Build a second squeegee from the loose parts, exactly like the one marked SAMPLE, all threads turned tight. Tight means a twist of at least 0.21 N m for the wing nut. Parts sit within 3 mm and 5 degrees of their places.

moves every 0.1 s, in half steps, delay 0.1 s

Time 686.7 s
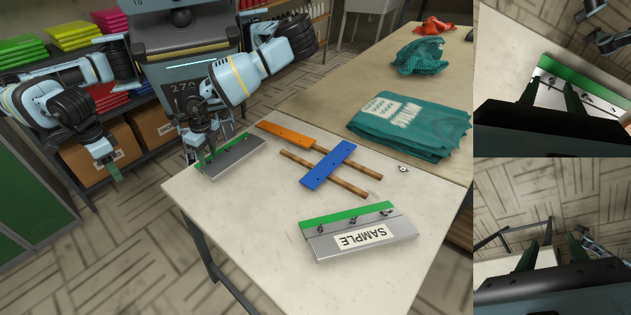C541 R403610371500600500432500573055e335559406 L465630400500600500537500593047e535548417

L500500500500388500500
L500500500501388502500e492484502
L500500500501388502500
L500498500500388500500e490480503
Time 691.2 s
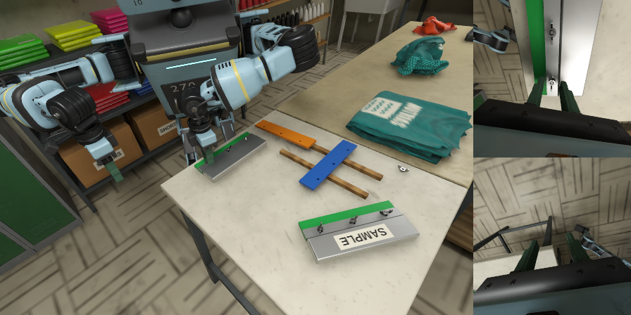C541 R403610371500600500432500573055e335559406 L465630400500600500551500414037e537554416

L500500500500384500500
L500500500500382500500e497484502
L500500500501380502500
L500498500501380502500
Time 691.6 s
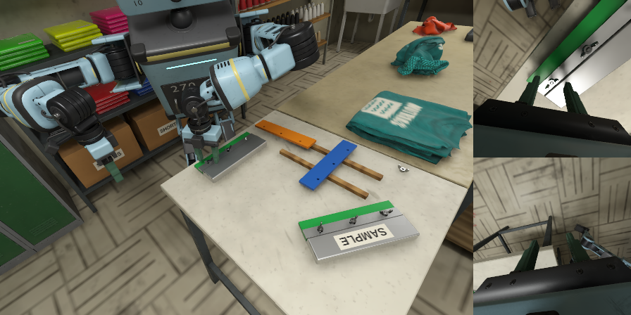C541 R403611371500600500432500573055e335560406 L465630400500600500598500481047e537552416

L500498500500380500500e494484501
L500500500500382500500
L498500501500380500500e494484501
L500502500500380500500
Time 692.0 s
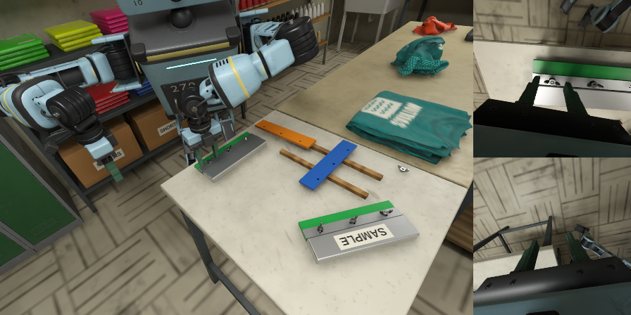C541 R403610371500600500432500573055e335559406 L465630400500600500577500564047e536549417

L500500500500380500500e494486501
L500500500501380502500
L500498500501382502500e492484502
L500500500500380500500
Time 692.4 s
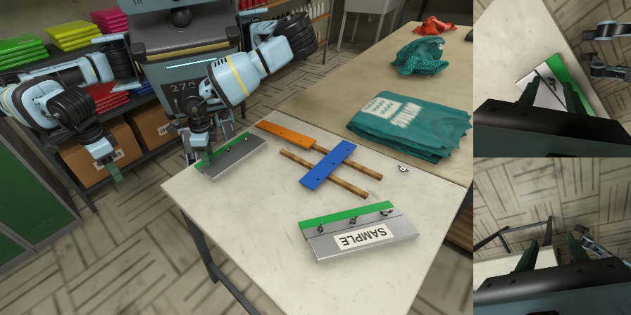C541 R403610371500600500432500573055e335559406 L465630400500600500487500599047e535546417

L500500500500382500500e490478503
L500500500500382500500
L500500500500382500500e490480503
L500500500501380502500
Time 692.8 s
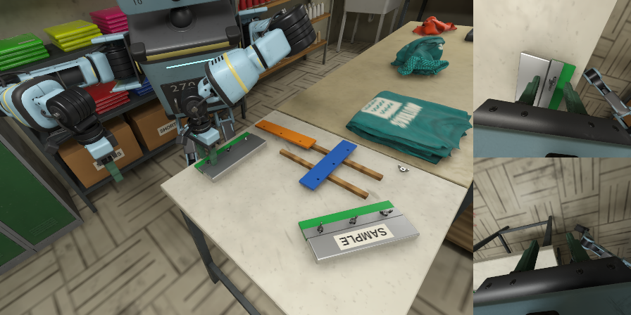C541 R403610371500600500432500573055e335559406 L465630400501600500415501553047e532542418

L500500500501380502500e489480504
L500500500500382500500
L498498501500382500500e483470507
L498498501498380501500
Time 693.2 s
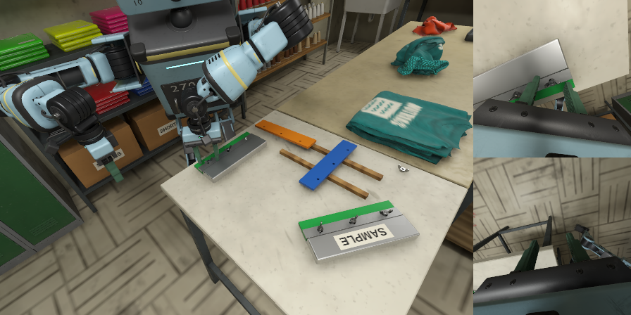C541 R403610371500600500432500573055e335559406 L465630400501600500405501468047e529537419

L500500500500380500500e482470508
L500500500501382502500
L500500500501380502500e480472509
L500500500500388500460
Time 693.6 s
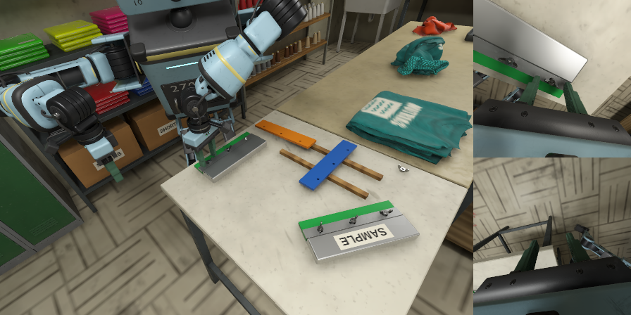C541 R403610371500600500432500573055e335559406 L465630400500600500465500406047e525531420

L500500500500430500460
L500500500498474501460
hold
hold
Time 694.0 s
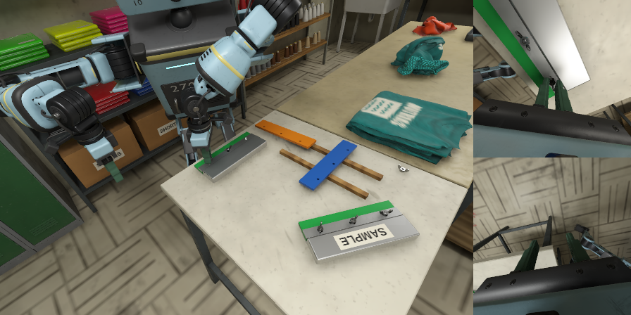C541 R403610371500600500432500573055e335559406 L465630400500600500496500400006e523529421

hold
hold
hold
L500500500500548500500
L500500500502598499500e523524492
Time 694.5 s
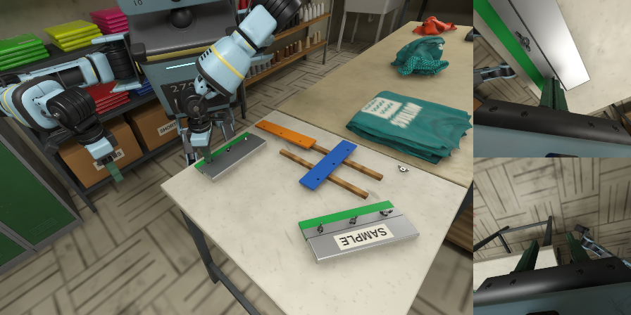C541 R403610371500600500432500573055e335559406 L465630400500600499491499400002e523529421

L500500500502616499500
L500500500499618498500e521526493
L500500500500618500500
L500500500500618500500e515524494
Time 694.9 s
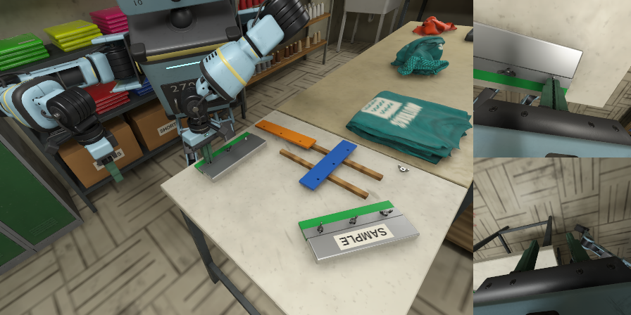C541 R403610371500600500432500573055e335559406 L465630400500600500419500441002e528535419

L500500500500618500500
L500500500500616500500e516522496
L500500500499618498500
L500500500499620498500e507518496
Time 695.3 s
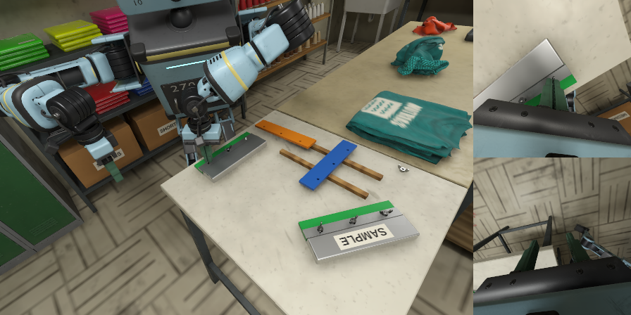C541 R403610371500600500432500573055e335559406 L465630400500600500403500524002e531540418

L500500500500618500500
L500500500500618500500e510520497
L500500500500616500500
L500500500500616500500e506512499
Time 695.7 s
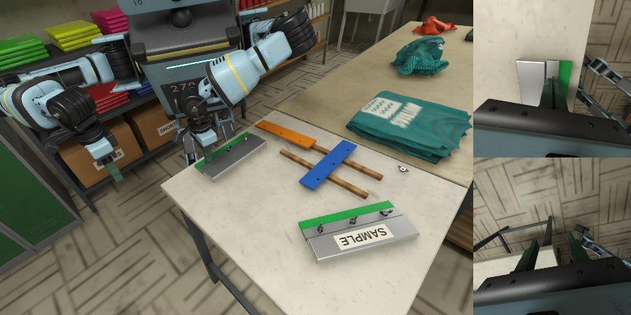C541 R403610371500600500432500573055e335559406 L465630400500600500457500590002e534544417

L500500500500618500500
L500500500499620498500e503512498
L500500500499618498500
L500500500500618500500e509512500
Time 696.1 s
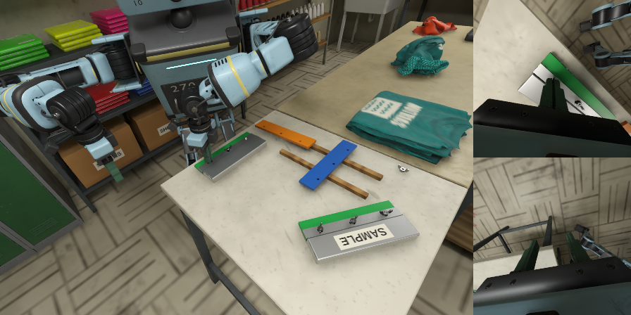C541 R403610371500600500432500573055e335559406 L465630400500600500542500591002e535548417

L500500500500618500500
L500500500499618498500e506512499
L500500500499618498500
Re500496500 L500500500500618500500e503506501
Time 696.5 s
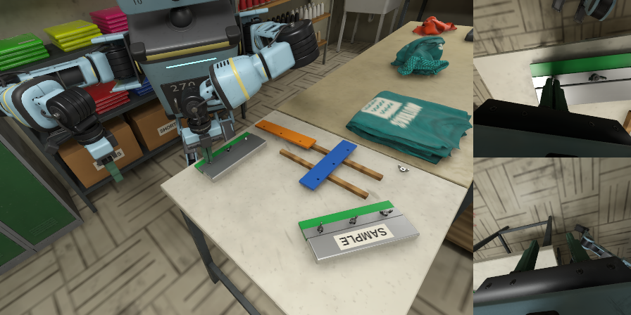C541 R403610371500600500432500573055e335559406 L465630400501600500599499516002e537552416

L500500500500618500500
L500500500500618500500e504508500
Re500506500 L500500500500618500500e502504499
L500500500500610500514
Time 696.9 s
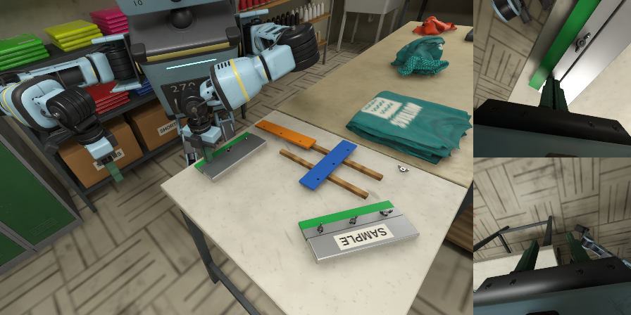C541 R403610371500600500432500573055e335559406 L465630400500600500576500435002e537553416

L500500500500570500500
L500500500500526500500
hold
L500500500500492500531
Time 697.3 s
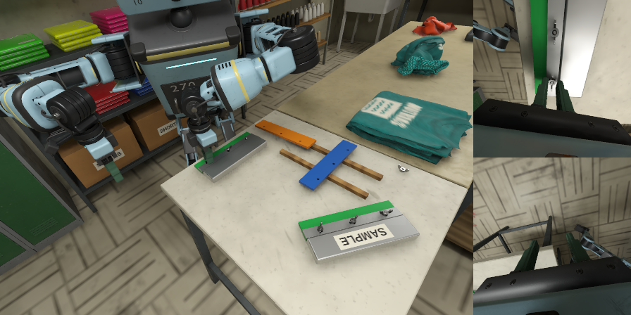C541 R403610371500600500432500573055e335559406 L465630400500600500551500414016e537554416

L500500500500450500500
L500500500500406500500e500492500
L500500500498384501500e497484502
L500500500500380500500
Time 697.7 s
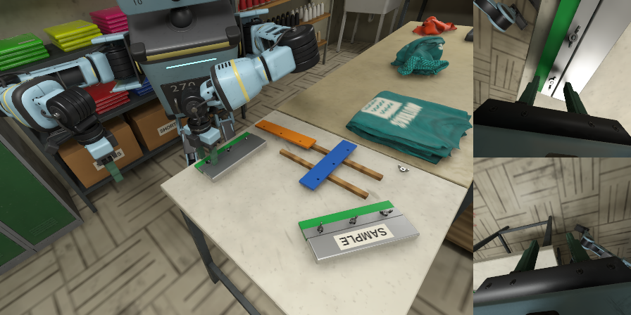C541 R403610371500600500432500573055e335559406 L465630400500600500584500446047e537554416

L500500500501380502500e498492501
L500498500500382500500
L500500500500382500500e494484501
L500500500500380500500
